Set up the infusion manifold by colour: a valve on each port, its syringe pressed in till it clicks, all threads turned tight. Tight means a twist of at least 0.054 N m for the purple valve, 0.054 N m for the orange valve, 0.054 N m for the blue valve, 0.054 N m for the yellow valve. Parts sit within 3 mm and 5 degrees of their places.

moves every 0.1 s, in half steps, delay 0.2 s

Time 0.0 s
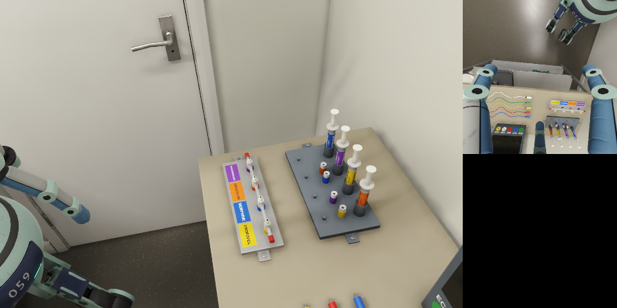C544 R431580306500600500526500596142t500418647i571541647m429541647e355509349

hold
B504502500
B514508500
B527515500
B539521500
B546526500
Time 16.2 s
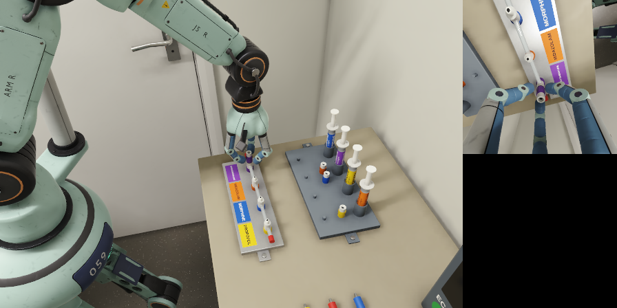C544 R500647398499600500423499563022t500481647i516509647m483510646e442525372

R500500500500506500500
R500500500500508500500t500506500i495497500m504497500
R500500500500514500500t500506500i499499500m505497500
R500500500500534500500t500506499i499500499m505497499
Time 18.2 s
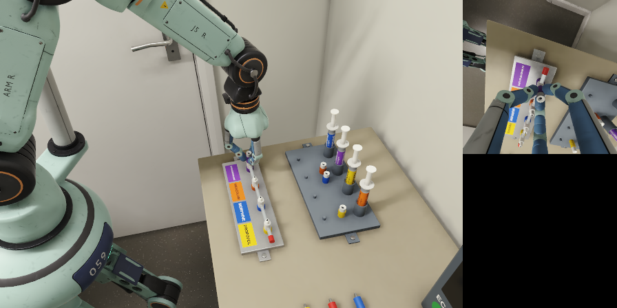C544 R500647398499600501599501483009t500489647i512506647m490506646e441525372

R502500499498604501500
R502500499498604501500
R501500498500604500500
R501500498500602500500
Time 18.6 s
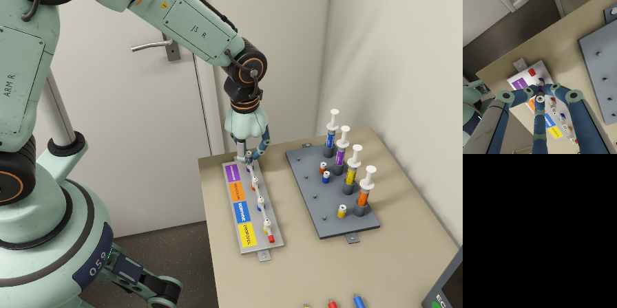C544 R500647398500600501565501424009t500489647i512506647m489506646e442525372

R502500499500602500500
R502500499498606499500t500512493i484495492m511491493
R502498499498602499500
R501500498500586500500i483498492m510488492
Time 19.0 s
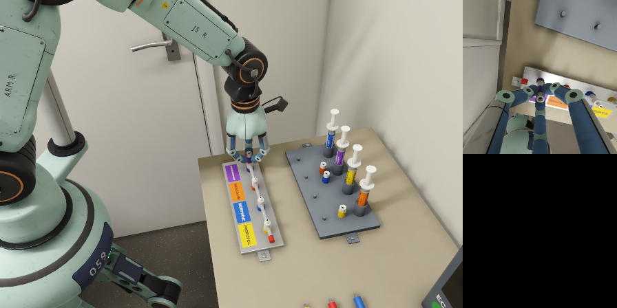C544 R500648399499600501482501402009t500489647i513504647m490507646e442525372

R501500498500566500500
R501498496500538500500t501511494i482500492m508485492
R501498496500514500500
Rt501512494i482502493m507483493
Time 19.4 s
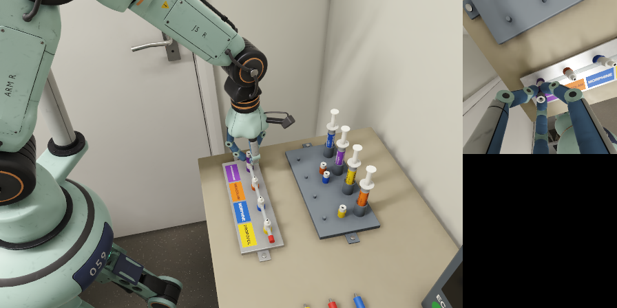C544 R500648399500600501430500429009t500489646i513502646m491509646e442525372

hold
R498498499500498500500t501509495i490498495m509490494
R498498499500492500500t500503499i496501499m503495498
R498496499500486500500t500499500i501501500m499501500
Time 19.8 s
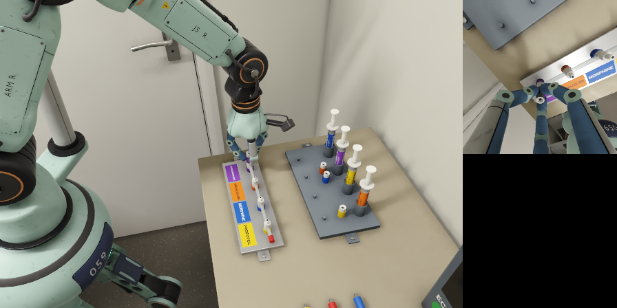C544 R500648398500600501422500437008t500489646i511502646m490510647e442525372

R498482499500486500500t500497500i503502500m497501500
R501466496500488500500t500496499i504503499m496502499
R513458483499466498500t500492499i506506499m493502499
R528462466500438494500t500494500i504506500m495500500
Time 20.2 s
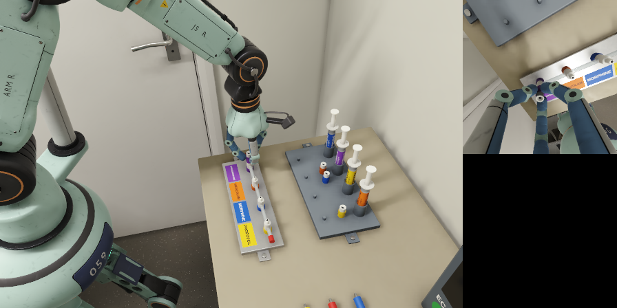C544 R500646398500600501428500431013t500486647i514503647m489511647e441525372

R542474453498414491500i502505501m496499501
R549488443496400491500
R550498439495396488500m499499500
R552502440493394488500
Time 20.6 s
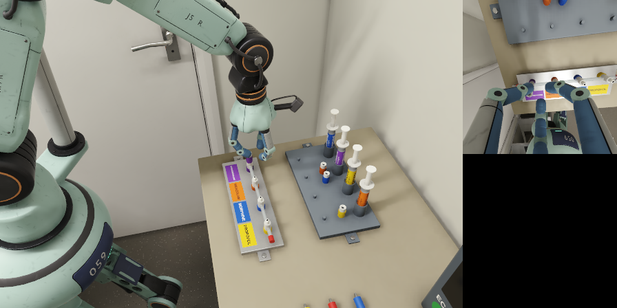C544 R506638392504600501463502407024t500480647i518509646m483511646e438522368

R550504439489394489500
R552504440489394489500
R551504442487394488500
R553506442485392486500
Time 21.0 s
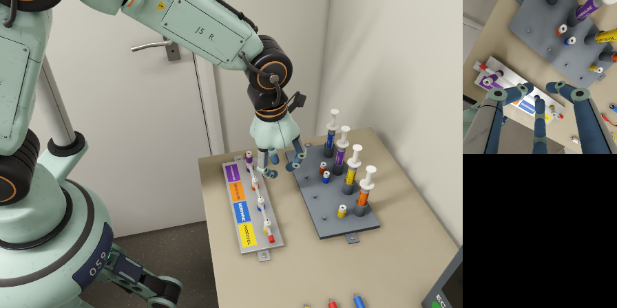C544 R517638378511599501541497409025t500479647i518510647m482511646e441524364

R558508448483394485500
R560510454479398486500
R568514465478408488500
R567518477484424489500
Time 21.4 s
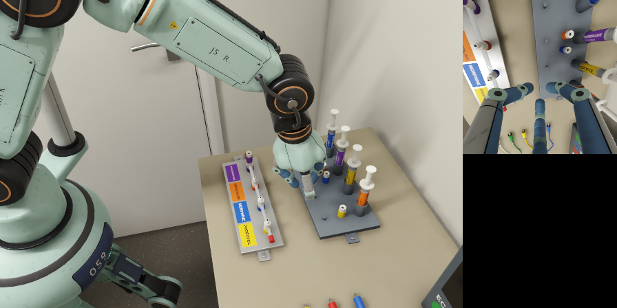C544 R529639366519598503593483467025t500479647i518510647m482510646e446528359

R551516489489454493500
R530510498495484496500
R516504502
R508502502
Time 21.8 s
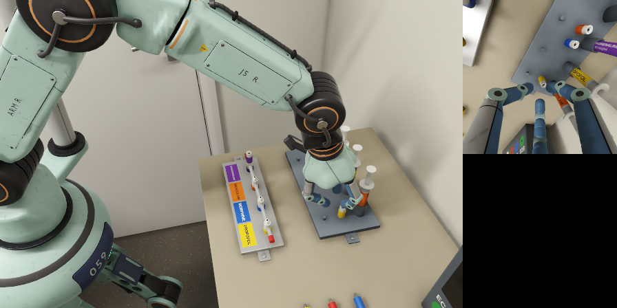C544 R543643360524597503595476522025t500479647i518510647m482510646e454535357

R502500501500500500500
R500500500
hold
hold
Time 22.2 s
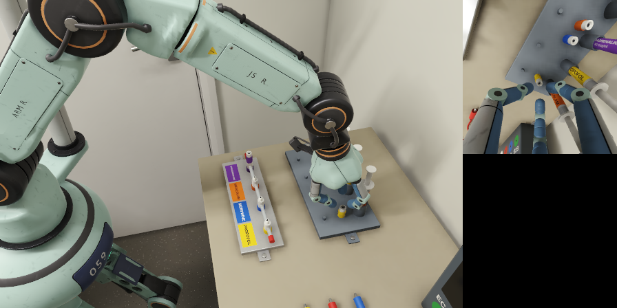C544 R545643360524597503594476524025t500479647i518510647m482510646e456536358

hold
R504516501
R508532502
R508538502
R506534502t500505500i495498500m504497500
R502526501
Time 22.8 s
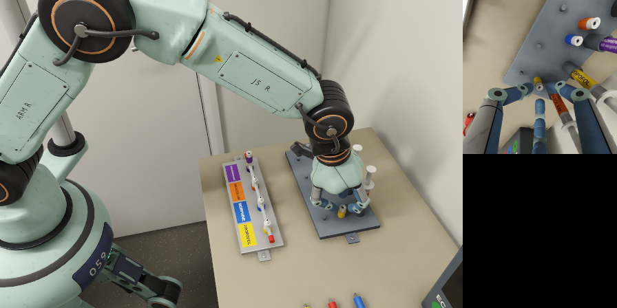C544 R546648360524597503594476524025t500479647i518510647m482510646e458538358

R502516501t500505500i495498500
R500508500t500505500i495497500m504498500
Rt500505500i495497500m504498500
R500500500t500505500i495497500m504498500
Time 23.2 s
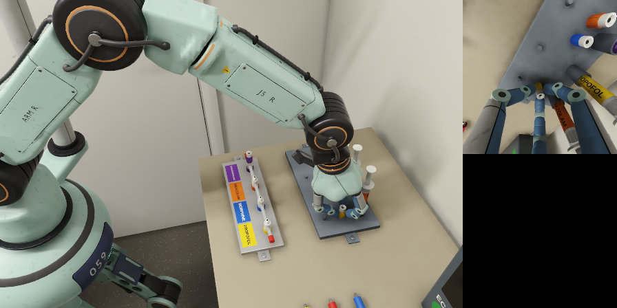C544 R546653361524597503594476524016t500484647i514508647m486508646e460541358

Rt500501499i498499498m502499499
R500498500500498500500t500504498i494496496m506497497
R496482499498496499500t500507495i490493493m510494494
R492462498498486501500t500507496i490494495m509495495
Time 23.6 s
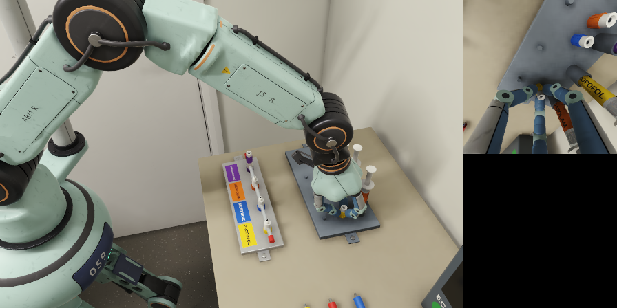C544 R546653361524597503594476524011t500487647i511507647m488507647e460541358

R484452498492454506500i491495496m508496496
R478450496485422510500t500506498i492496496m507496496
R471458494485408510500
R463470492487406511500
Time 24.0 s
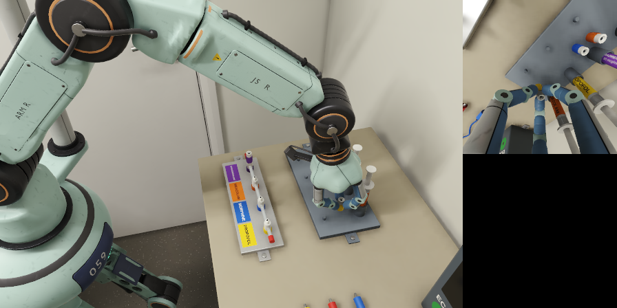C544 R544645360520598504586480548009t500488646i511506647m488506646e457538357

R457480492489404511500i493495496m507497497
R452484493490402512500
R453490491495402511500
R453494491497402510500
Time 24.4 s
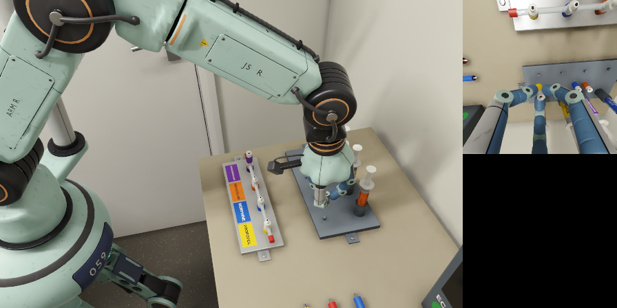C544 R535639359509599505532492594009t500488647i511506647m488506646e453534356

R451498491499402510500
R451498491504402509500
R451500491508402510500
R453502491508404508500
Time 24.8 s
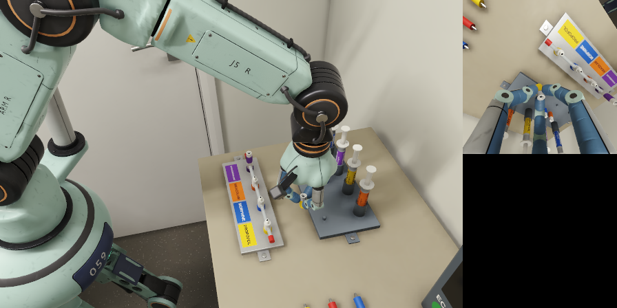C544 R525637357499600506469494595009t500488647i511506647m488507646e450531356

R450504492511414507500
R453506491511430507500
R463506492505456504500
R476506496
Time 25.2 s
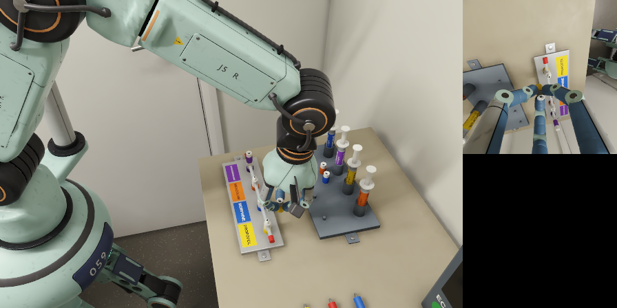C544 R512638355486599508413484546009t500488647i511506647m488507646e448529354

R488502499
R494500500499500502500
hold
R500502500
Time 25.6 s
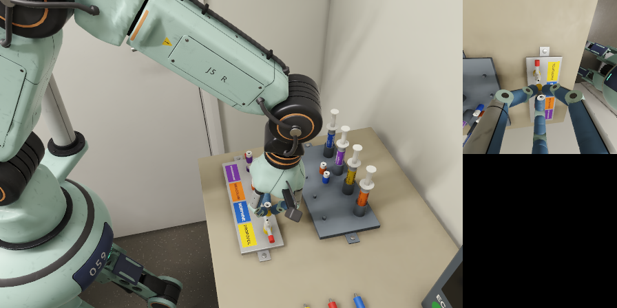C544 R508638354485599507408483534009t500488647i511506647m488507646e445528354

hold
hold
hold
R500510500
R501520498499500502500
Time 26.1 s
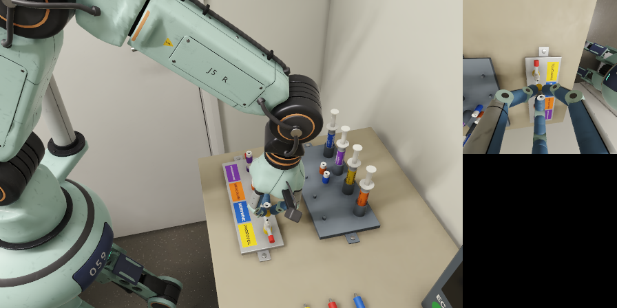C544 R508639354484598507408482534009t500488647i511506647m488507646e446528354

R501522498
R502518499498500501500
R500516500
R500514500
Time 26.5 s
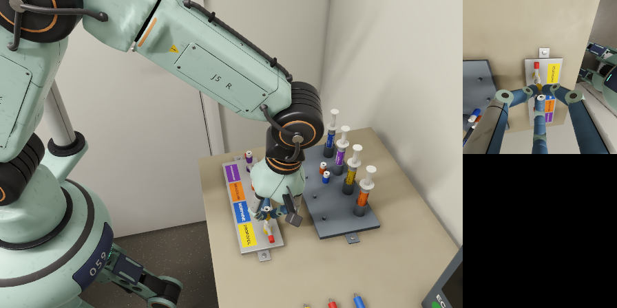C544 R508642354483598507408482534009t500488647i511506647m488507646e448529354

R500512500
R500510500
R500504500496506491500
R498504501493514481500
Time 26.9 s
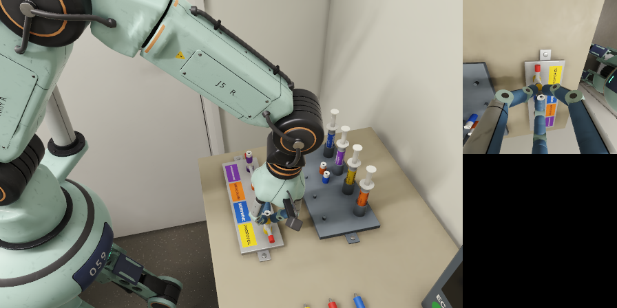C544 R508645354483598506408482534009t500488647i511506647m488507646e449531354

R496504501492516477500t500504497i493496496m506495496
R496504501491520479500
R498504499493536488500
R500504500497556495500
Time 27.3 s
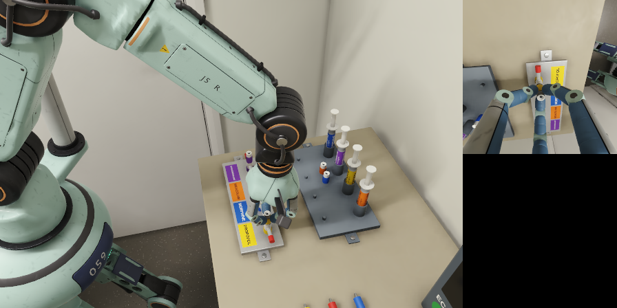C544 R507645354494600503409493542010t500488647i512506647m489507646e444527355

R500504500500578500500
R501504498500596500500
R501504498500602500500
R500504500500604500500
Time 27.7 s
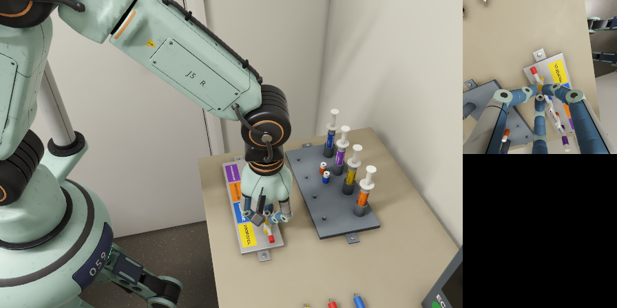C544 R507645354500600500427500568010t500487646i511506646m488507645e442525355

R501504498499606502500
R501504498499606502500
R500504500500606500500
R500502500500604500500
